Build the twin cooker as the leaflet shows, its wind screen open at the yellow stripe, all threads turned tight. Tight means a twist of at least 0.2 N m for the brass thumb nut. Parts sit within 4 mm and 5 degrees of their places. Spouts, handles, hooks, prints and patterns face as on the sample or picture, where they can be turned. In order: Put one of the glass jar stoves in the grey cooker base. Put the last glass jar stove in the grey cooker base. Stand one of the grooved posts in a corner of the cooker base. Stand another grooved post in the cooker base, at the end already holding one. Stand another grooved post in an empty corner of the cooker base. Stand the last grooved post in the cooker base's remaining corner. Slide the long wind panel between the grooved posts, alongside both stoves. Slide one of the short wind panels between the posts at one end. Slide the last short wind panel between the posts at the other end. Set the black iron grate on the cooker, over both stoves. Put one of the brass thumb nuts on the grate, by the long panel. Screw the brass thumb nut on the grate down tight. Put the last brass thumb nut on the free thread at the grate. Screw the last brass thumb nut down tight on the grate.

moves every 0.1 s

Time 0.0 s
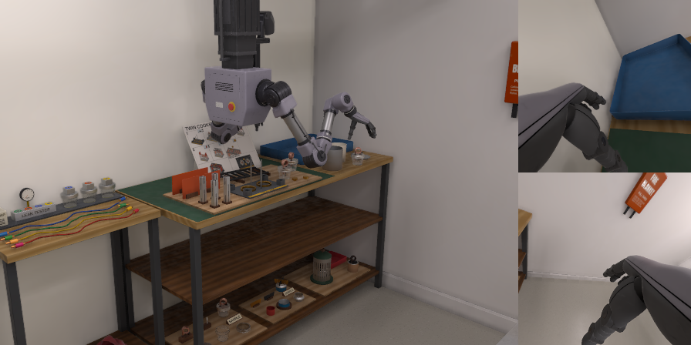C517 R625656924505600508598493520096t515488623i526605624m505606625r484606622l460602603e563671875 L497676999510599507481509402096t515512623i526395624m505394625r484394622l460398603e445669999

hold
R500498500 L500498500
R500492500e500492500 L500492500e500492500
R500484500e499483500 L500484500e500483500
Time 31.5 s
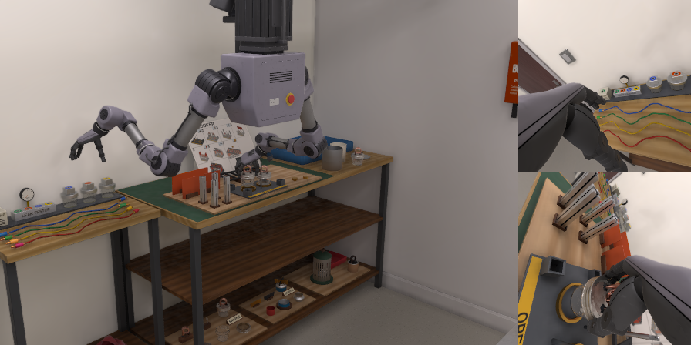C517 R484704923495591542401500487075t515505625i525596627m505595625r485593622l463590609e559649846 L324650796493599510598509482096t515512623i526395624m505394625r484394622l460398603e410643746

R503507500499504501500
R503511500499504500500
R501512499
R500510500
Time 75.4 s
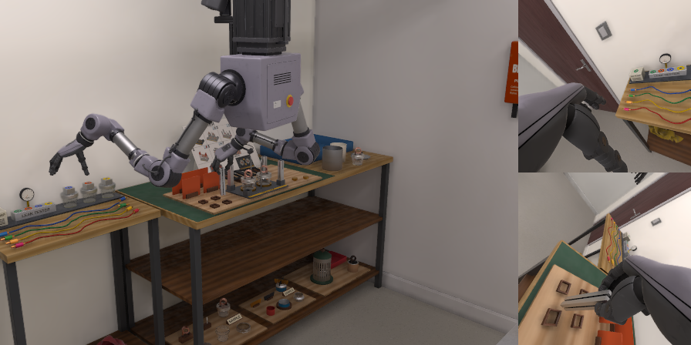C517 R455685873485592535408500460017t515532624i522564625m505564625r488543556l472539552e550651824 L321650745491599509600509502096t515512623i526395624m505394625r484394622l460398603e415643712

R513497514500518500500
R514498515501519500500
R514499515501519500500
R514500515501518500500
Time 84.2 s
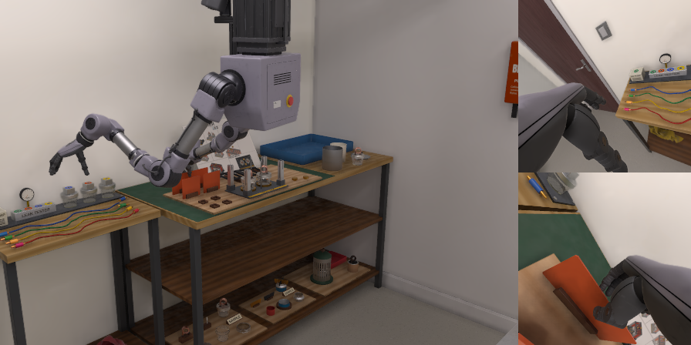C517 R405704924519591536423491563027t515526624i522568626m505568625r489540567l473537560e471631844 L321650745491599509600509502096t515512623i526395624m505394625r484394622l460398603e416643712

R500502501t500505500i499494500m500495500
R500503501t500505500i499494500m500495500
Rt500505500i499493500m500495500
Rt500504500i499493500m500495500
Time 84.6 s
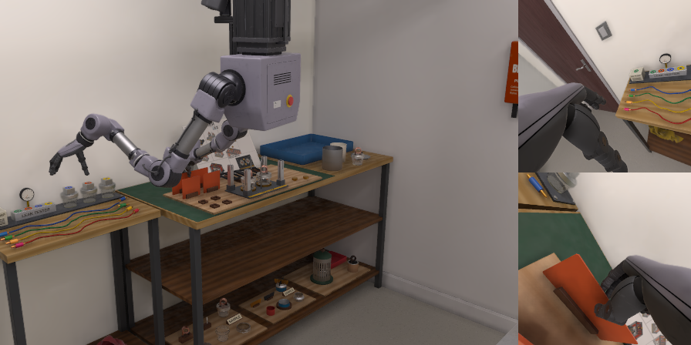C517 R405705925519591536423491563015t515531624i522561626m505562626r489540567l473537560e471630845 L321650745491599509600509502096t515512623i526395624m505394625r484394622l460398603e416643712

Rt500504500i499493499m500494500
Rt500504500i499493499m500494500
Rt500504500i499494500m500494500
Rt500504500m500494500
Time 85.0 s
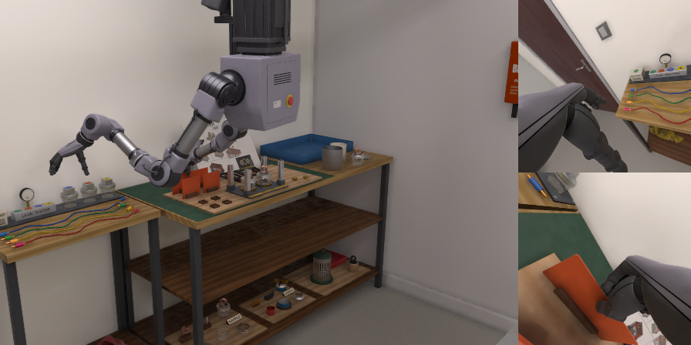C517 R405705925519591536423491563003t515536624i521553626m505555626r489540567l473537560e471630845 L321650745491599509600509502096t515512623i526395624m505394625r484394622l460398603e416643712

Rt500505500
Rt501505498i500495498m500498498r500500499
Rt502515494i499490496m500494496r500500497l500500498
R500501500t503525488i499485493m500489493
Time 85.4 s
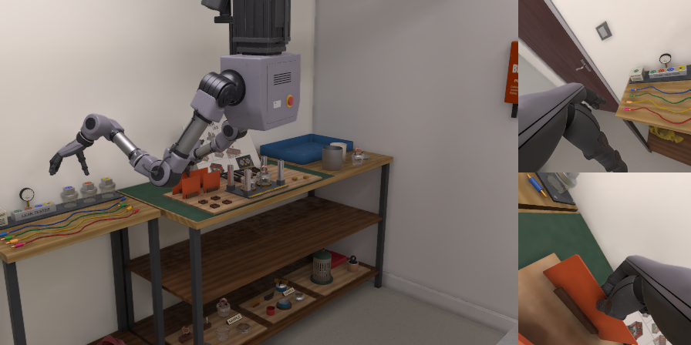C517 R405705924519591536423491563000t515538624i521551626m505551624r489540565l473538559e471630845 L321650745491599509600509502096t515512623i526395624m505394625r484394622l460398603e416643712

Rt503526488i499484493r500500497l500500497
Rt504526488i499483493m500489494r500500497
Rr500500497l500500498
R500499500r500500497l500500498
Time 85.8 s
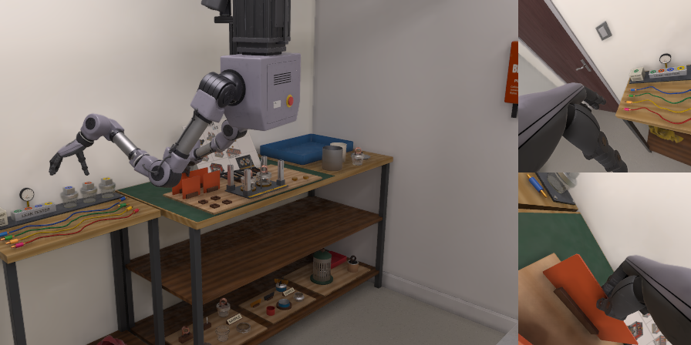C517 R405705925519591536423491563000t515539624i521551626m505550624r489540561l473538556e471630845 L321650745491599509600509502096t515512623i526395624m505394625r484394622l460398603e416643712

R500495500r500500497l500500498
R500490500
R500483500m500490494r500501497l500501498
R501478500501500500500
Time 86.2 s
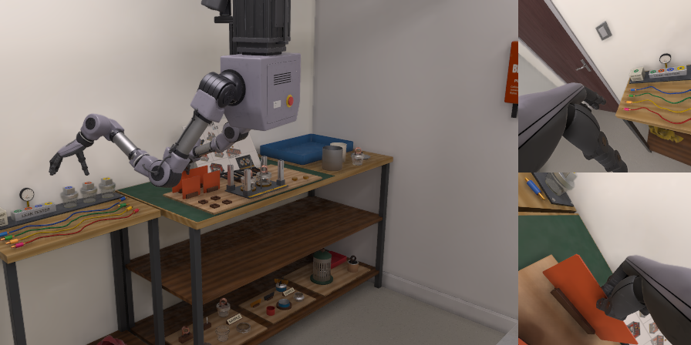C517 R405701925519591536423491563000t515539624i521551626m505550624r488541558l473538554e473633843 L321650745491599509600509502096t515512623i526395624m505394625r484394622l460398603e416643712

R505474501
R512471503r500502499l500501498
R525469507
R537468509
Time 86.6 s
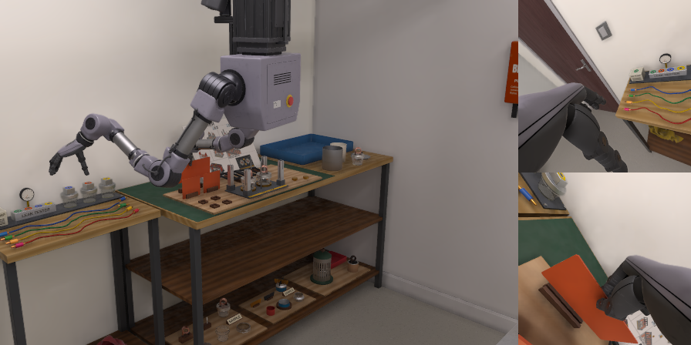C517 R410689926519591537423490563000t515539624i521550626m505550624r488543556l472539551e480639840 L321650745491599509600509502096t515512623i526395624m505394625r484394622l460398603e415643712

R544468509
R544467510
R544468511
R546469511
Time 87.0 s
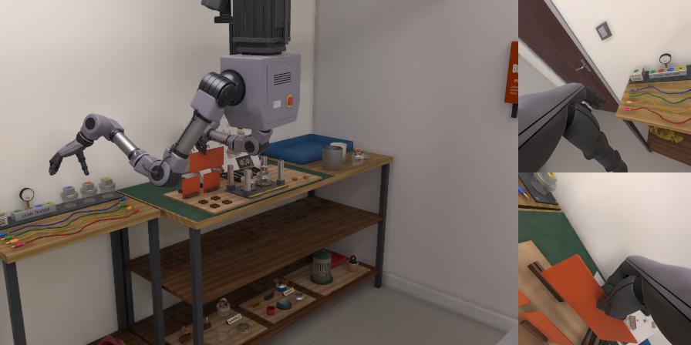C517 R429676929519591537423490563000t515539624i521550626m505550624r488543556l472539551e497646842 L321650745491599509600509502096t515512623i526395624m505394625r484394622l460398603e415643712

R547474511
R550478512
R551487513
R554494513m500491495l500501500
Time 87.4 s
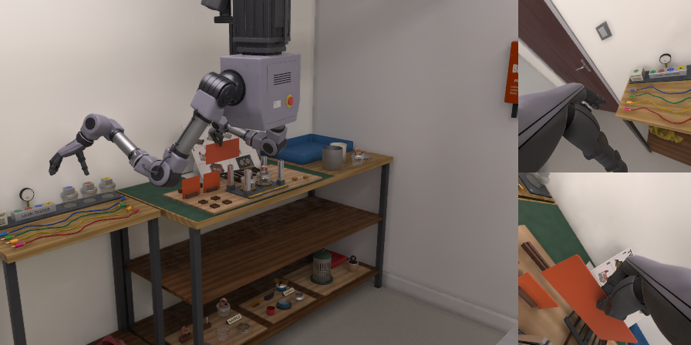C517 R450667934519591537423490563000t515539624i521550626m505550624r488543556l472539551e518647850 L321650745491599509600509502096t515512623i526395624m505394625r484394622l460398603e415643712

R554499512
R552500512
R545503510
R535506508
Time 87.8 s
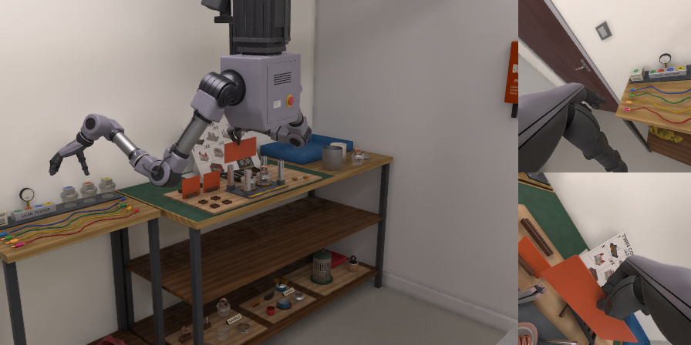C517 R472667938519591537423491563000t515539624i521550626m505550624r488543556l472540551e546638858 L321650745492599509600508501096t515512623i526395624m505394625r484394622l460398603e415643712

R524507505
R515505504
R507503502
hold
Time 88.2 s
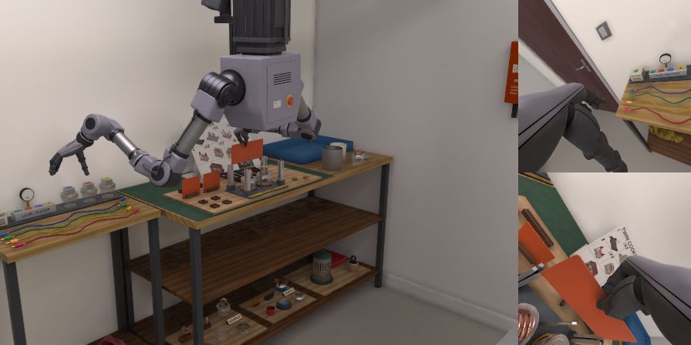C517 R479670940519591537423491563000t515539624i521550626m505550625r488543556l472540551e555632860 L321650745491599509600509502096t515512623i526395624m505394625r484394622l460398603e415643712

hold
hold
R499497501501501498500
R498494501502502496500
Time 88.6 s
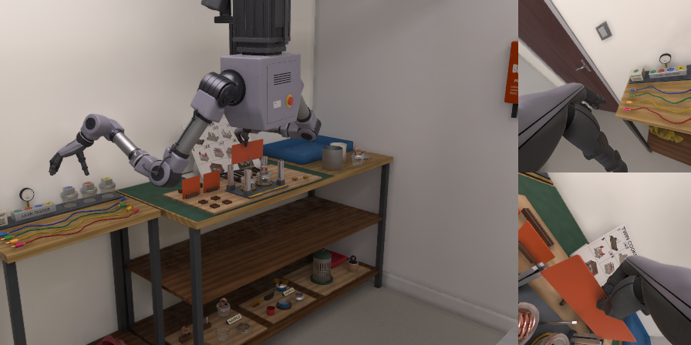C517 R479670940520591537423491563000t515539624i521550626m505551625r488543556l472540551e554633860 L321650745491599509600509502096t515512623i526395624m505394625r484394622l460398603e416643712

R498494501502502496500
R498497501502501497500
R499501501
R499503500
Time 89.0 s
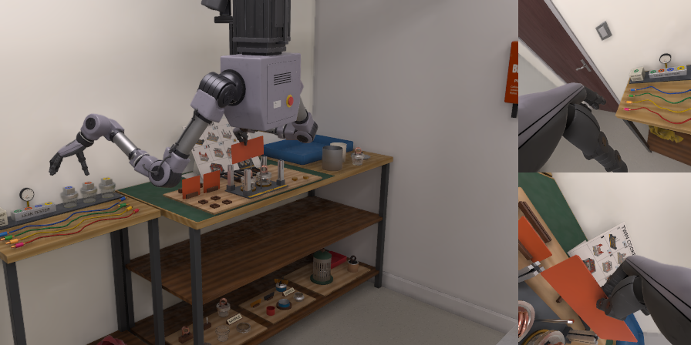C517 R478668941525589539424493564000t515539624i521550626m505551625r488543556l472540551e551635859 L321650745491599509600509502096t515512623i526395624m505394625r484394622l460398603e416643712

R499504499
R499503499
R499502499
R499502499
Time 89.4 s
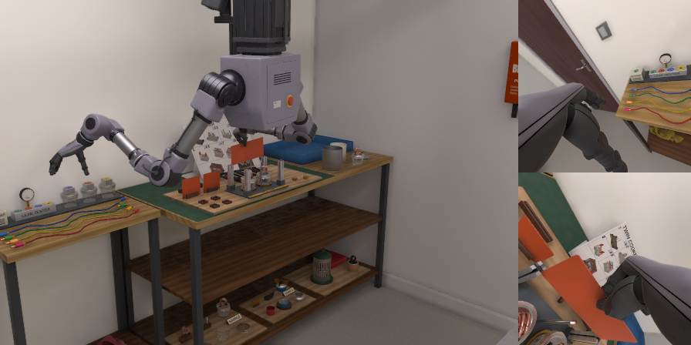C517 R478670940525589539424493564000t515539624i521550626m505550625r488543556l472540551e550636858 L321650745491599509600509502096t515512623i526395624m505394625r484394622l460398603e416643712

R499503499
R499504500
R501506501
R502507501499501501500
